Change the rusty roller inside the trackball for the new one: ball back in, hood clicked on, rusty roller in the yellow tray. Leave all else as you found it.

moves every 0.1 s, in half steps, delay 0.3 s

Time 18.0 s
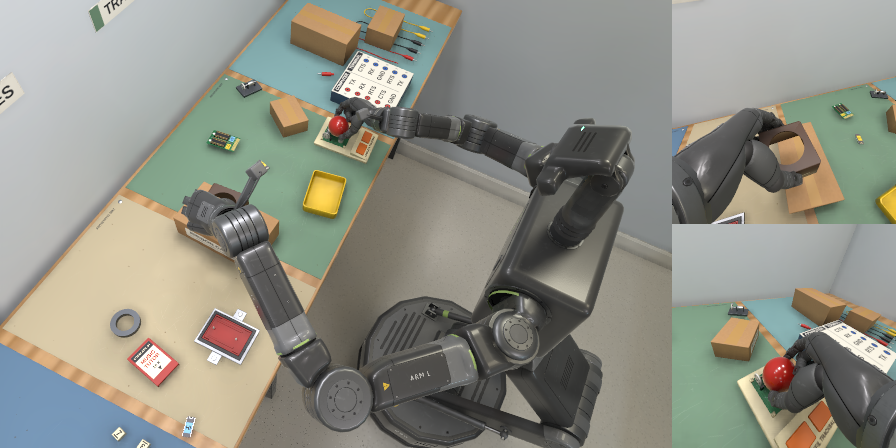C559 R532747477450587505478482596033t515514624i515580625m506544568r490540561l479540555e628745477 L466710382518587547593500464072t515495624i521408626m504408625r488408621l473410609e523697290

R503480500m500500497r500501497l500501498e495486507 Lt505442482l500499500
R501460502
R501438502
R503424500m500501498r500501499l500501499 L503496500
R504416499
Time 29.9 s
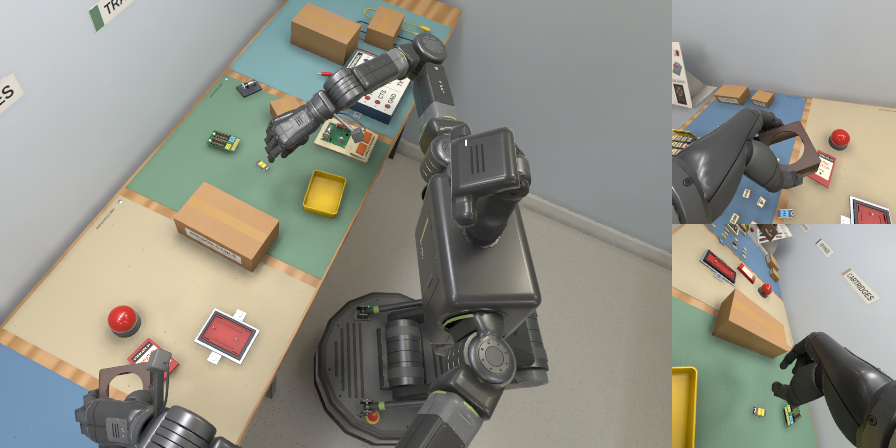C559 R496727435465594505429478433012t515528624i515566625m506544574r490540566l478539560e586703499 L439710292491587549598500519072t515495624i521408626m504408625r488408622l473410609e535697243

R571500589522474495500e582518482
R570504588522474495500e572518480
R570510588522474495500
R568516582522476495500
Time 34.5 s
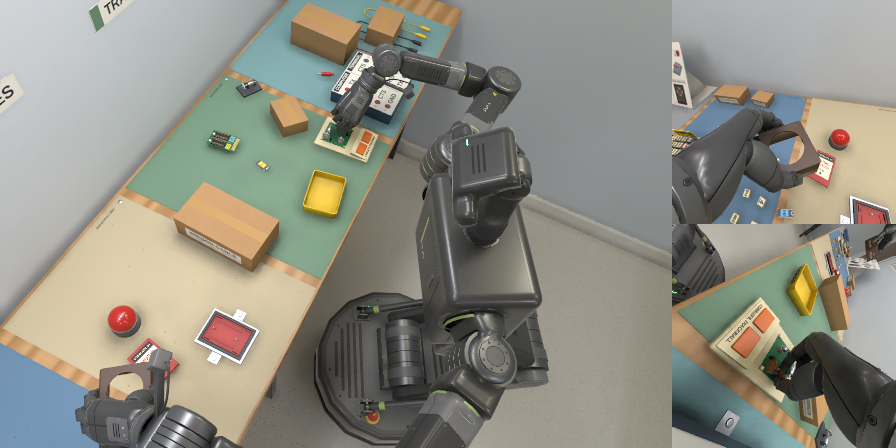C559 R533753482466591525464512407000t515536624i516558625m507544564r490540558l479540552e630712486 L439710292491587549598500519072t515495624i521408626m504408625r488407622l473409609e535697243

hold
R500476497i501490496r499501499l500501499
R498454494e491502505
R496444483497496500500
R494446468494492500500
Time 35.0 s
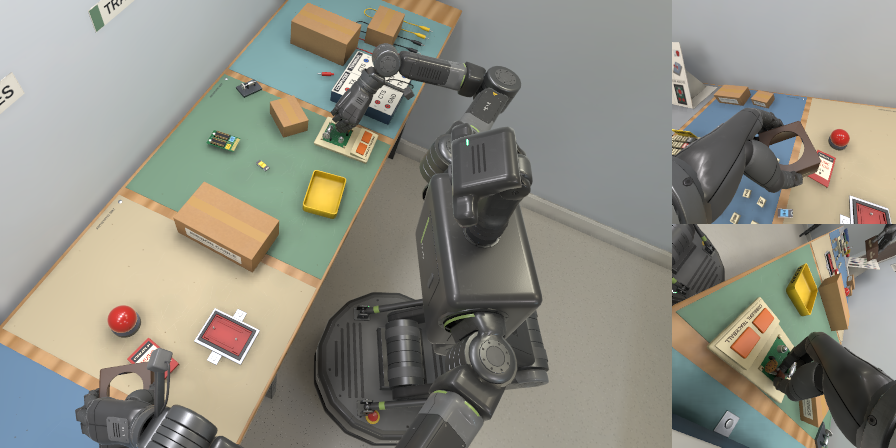C559 R533752482466591525464512407001t515536624i516558625m507545563r490541557l478541551e630712486 L439710292491587549598500519072t515495624i521408626m504408625r487407622l472410609e535697243

R490454448489488499500
R485464431486484499500
R482474415483480499500
R481484408482478500500
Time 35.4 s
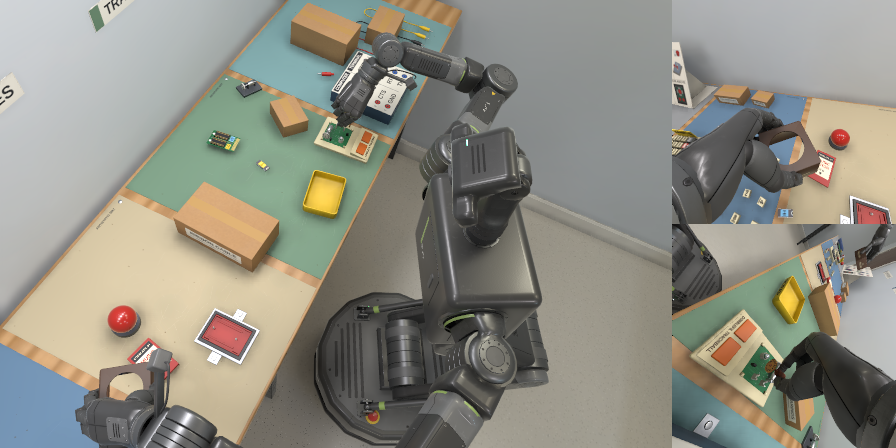C559 R532741476465592519469508405000t515536624i516558625m507545563r490542556l478542551e627711488 L439710292491587549598500519072t515495624i521408626m504408625r487407622l472410609e535697243

R479490399480476501500e454504521 Lr501509500l501500500
R478496395479476503500
R478500395480476504500
R481506398480476504500
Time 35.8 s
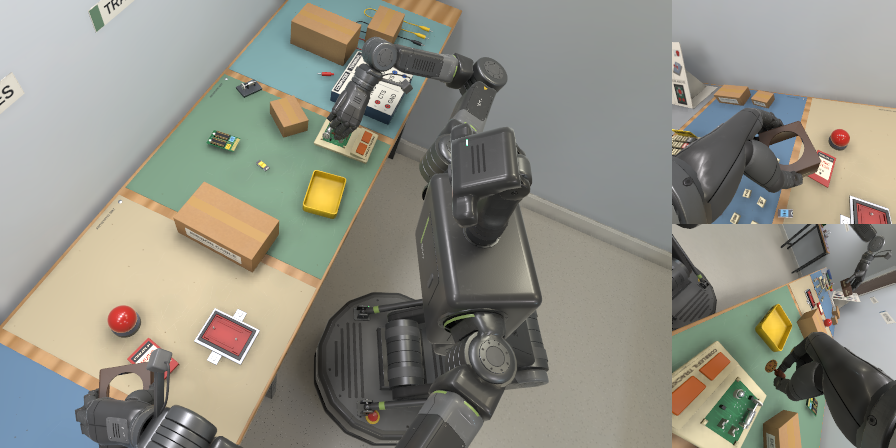C559 R528737456464593502484496401000t515536624i516558625m507545563r490542556l478542551e619711492 L439710292491587549598500519072t515495624i521408626m504408625r487407622l472410609e535697243

R482514402480476507500
R484522411482478507500
R488532434487484506500
R493538456490490503500
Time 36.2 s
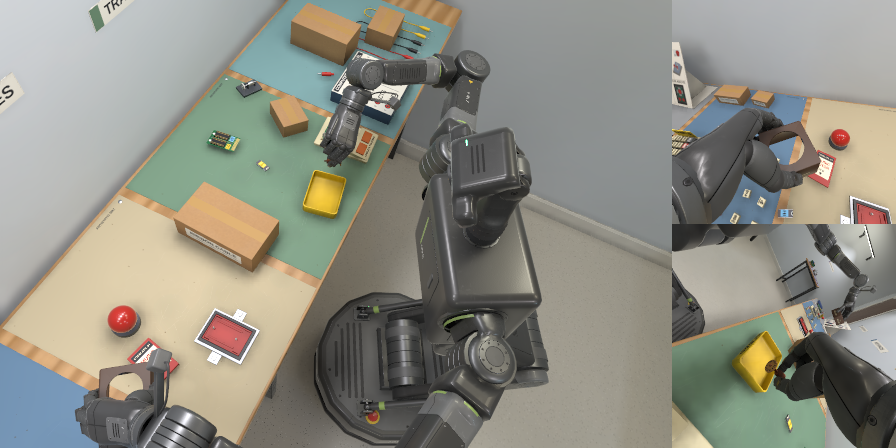C559 R523739434463591483502482402000t515536624i516558625m507545563r490542556l478542551e607709496 L439710292491587549598500519072t515495624i521408626m504408625r488407622l472410609e535697243

R497526479
hold
hold
hold
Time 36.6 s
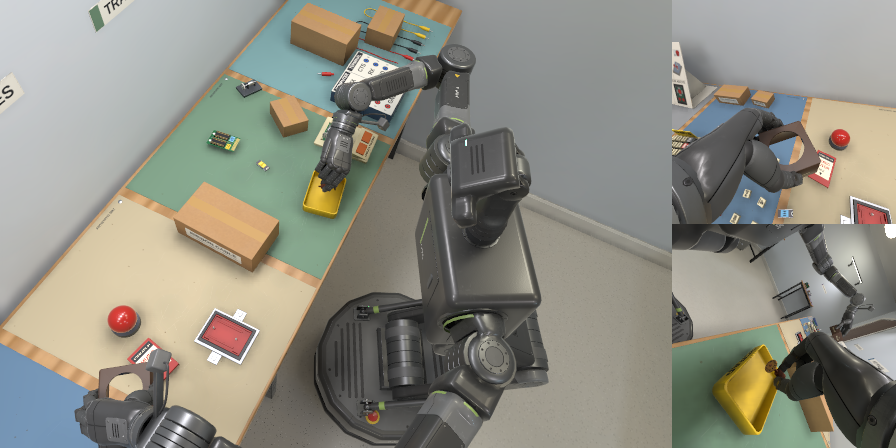C559 R521745424462589473510475404000t515536624i516558625m507545563r490542556l478542551e601708498 L439710292491587549598500519072t515495624i521408626m504408625r488407622l472410609e535697243

hold
R500514500
R500530500
R500536500
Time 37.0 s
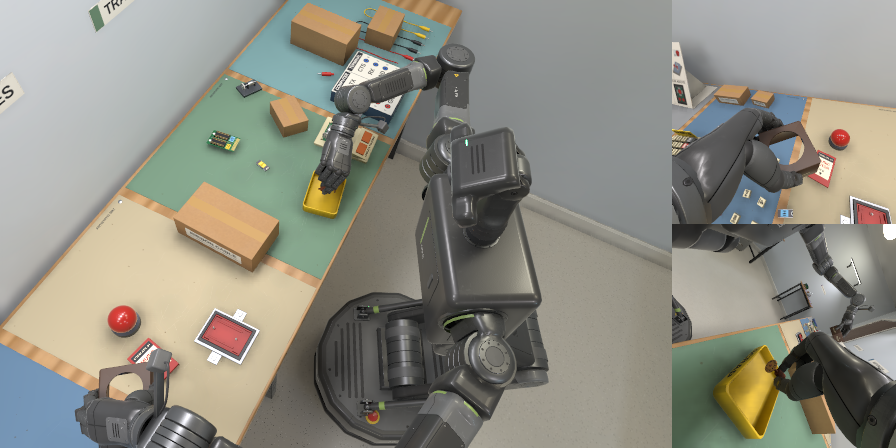C559 R521746424462589473510475404000t515536624i516558625m507545563r490542556l478542551e601708498 L439710292491587549598500519072t515495624i521408626m504408625r488407622l472410609e535697243

R503532500500498500500
R503524500
R502516499
R502510499
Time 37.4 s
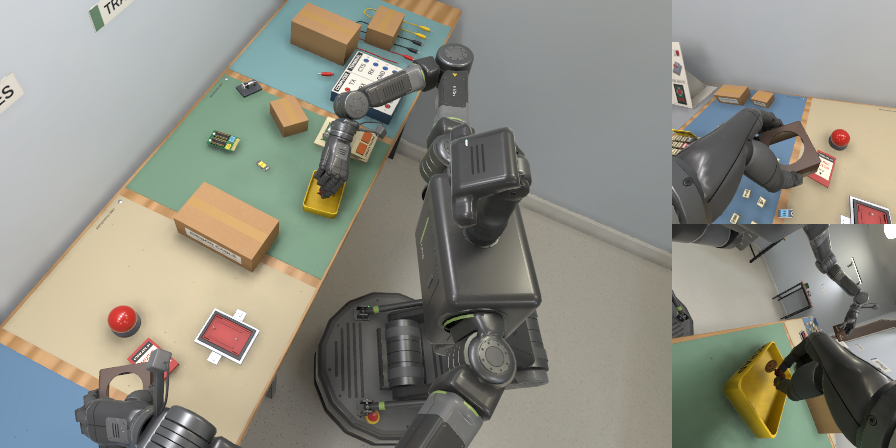C559 R521752424462589473510475404000t515536624i516558625m507545563r490542556l478542551e600707498 L439710292491587549598500519072t515495624i521408626m504408625r488407622l472410609e535697243

hold
Rt503512496r500501499
hold
hold
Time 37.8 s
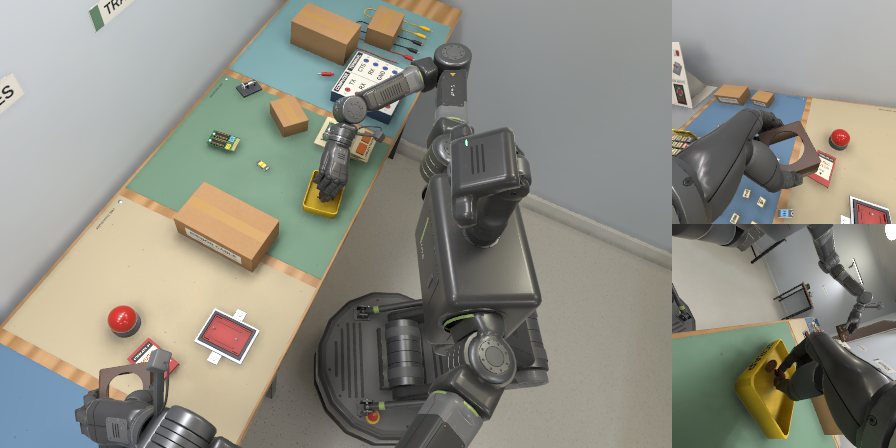C559 R521755424462589473511475404000t515536624i516558625m507545563r490542556l478542551e600707498 L439710292491587549598500519072t515495624i521408626m504408625r488407622l472410609e535697243

Rt501506498i501494498
Rt499500500i500499500r500499500
Rt499499500i500501500
Rt500498500i500501500
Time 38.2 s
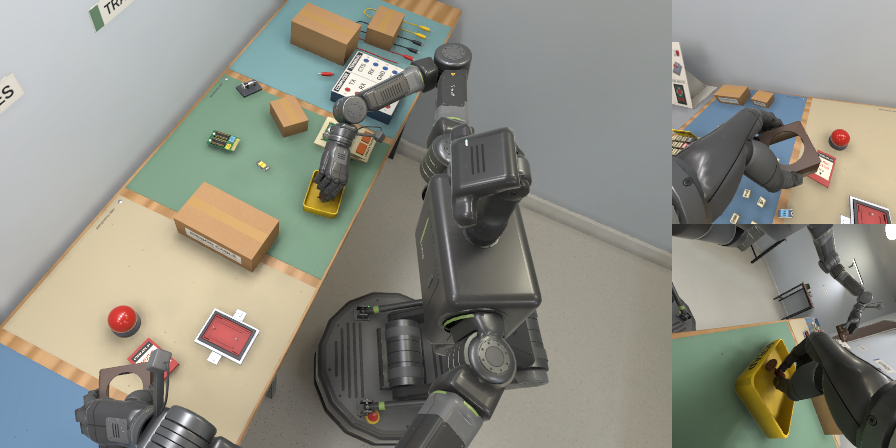C559 R521755424462589473511475404000t516537624i516558625m507545563r490543556l478542551e600707498 L439710292491587549598500519072t515495624i521408626m504408625r488407622l472410609e535697243

Rt500498500i500502500
Rt500497500i500502500
Rt500492500i499506500m500499504r500499504l501498502
Rt500491500i499505500r500499503l501498505
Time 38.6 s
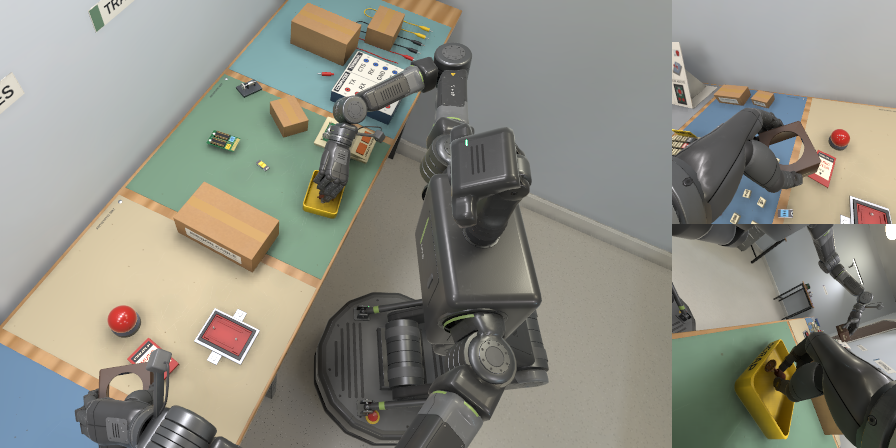C559 R521755424462589473511475404004t515534624i516561626m507545563r490542556l478542551e600707498 L439710292491587549598500519072t515495624i521408626m504408625r488407622l472410609e535697243

Rt500491500m500499508r500499507l500499504
Rt501493500m500500505l500499503
R500486500t501494501m499500504r500500503l500499504
R500462500t502495501m499500502r500500502l501499504e506508500
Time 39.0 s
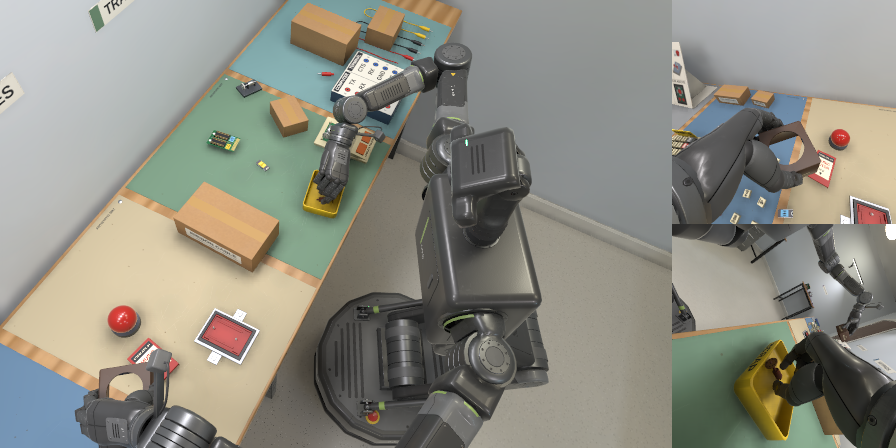C559 R521755423462589473511475404012t514528624i515566626m507544567r490541560l479540554e600707498 L439710292491587549598500519072t515495624i521408626m504408625r488407622l472410609e535697243

R497440505499504498500t501500501m500500502r500500502e509510498
R493430514499510496500t500504500m500500502r500500502
R482434531498524489500t499503500i500498500m500500503r500500502l500500501
R469446550497540481500t499504500i500499500
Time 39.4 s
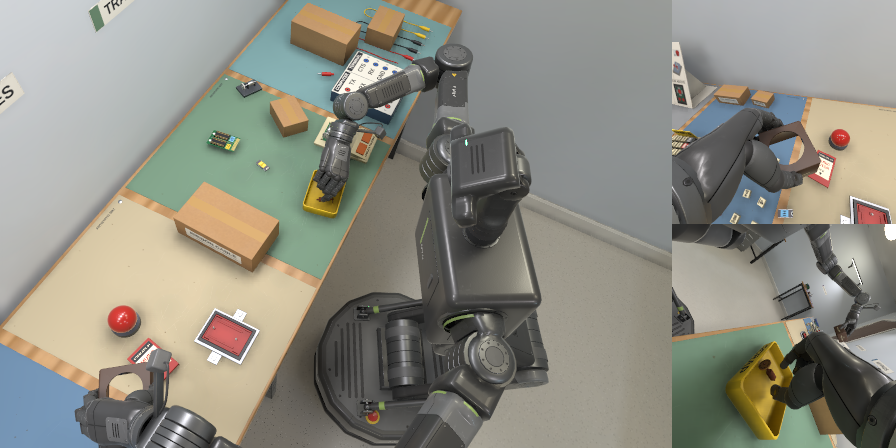C559 R521748424462589473510475404018t515523625i515567626m506543571r490540564l479539559e601708498 L439710292491587549598500519072t515495624i521408626m504408625r488407622l472410609e535697243

R458462565498552476500t500502500
R455476573498558476500
R453488574500562479500
R453494574501562480500 Li500535496m500520497l502500500
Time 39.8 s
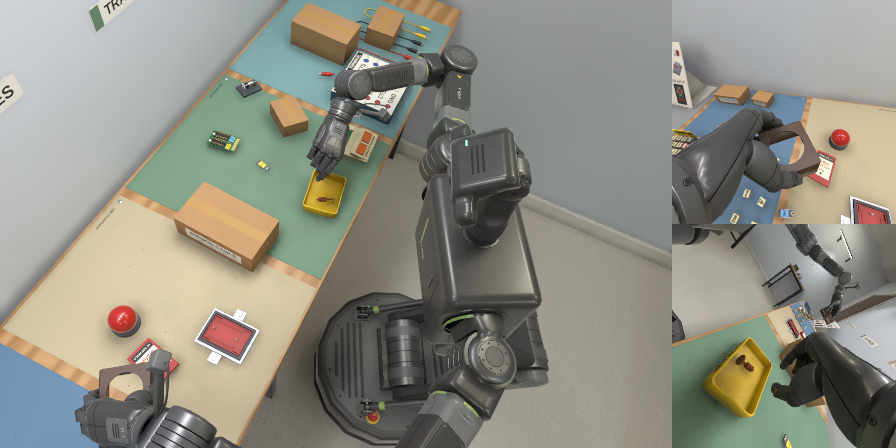C559 R515737434467592481482474405013t515527625i515566626m506543574r490540566l479539560e602708497 L439710292491587549598500519072t515495624i521408626m504408625r488407622l472410609e535697243

R455496573503562482500
R453498574504564483500e484496503
R453498574507564486500
R453498574508564488500
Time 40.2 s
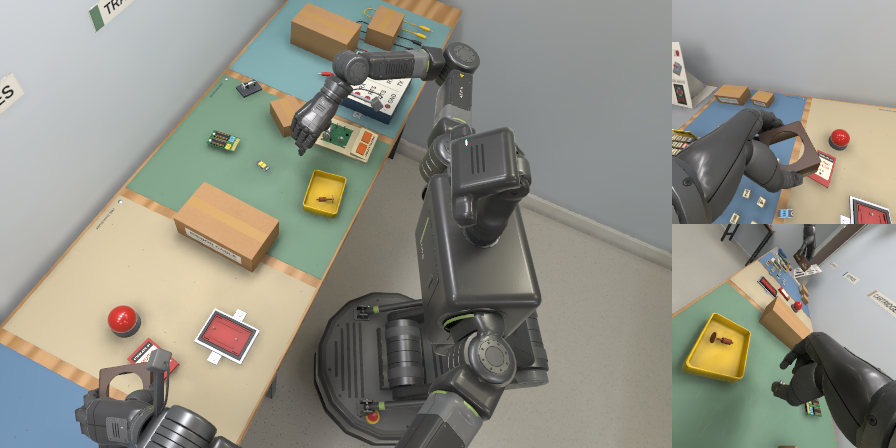C559 R506736450476597493440480422012t515527625i515566626m506543574r490540566l479539560e602706498 L439710292491587549598500519072t515495624i521408626m504408625r488407622l473410609e535697243

R455498573511564491500
R452498573512566492500
R452498573513566494500
R453498574515564495500
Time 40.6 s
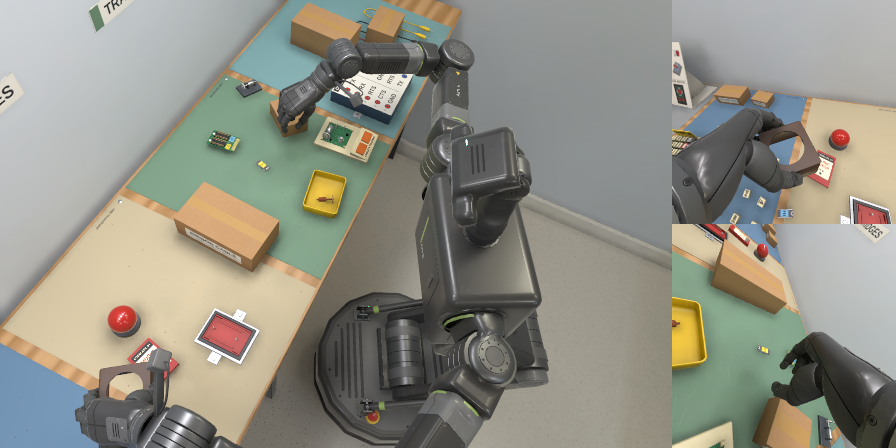C559 R496736466486599507411490456012t515527625i515566626m506543574r490540566l479539560e597704498 L439710292491587549598500519072t515495624i522408626m504408625r488407622l473410609e535697243

R455498573516562500500
R455498573517562501500
R453498574521564503500
R453500574522564505500
